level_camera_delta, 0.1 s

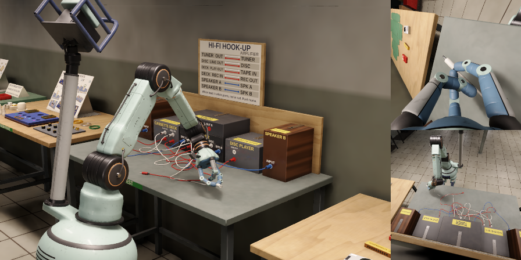R 81 682 1869, 33 70 -63, -33 71 62, 14, tips 0 29 102, 8 0 141, -9 0 141. Base. Camera 745, 0 24 97, 100 0 0

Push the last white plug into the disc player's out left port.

R505489551499469501486t500500500i486499492m513500493
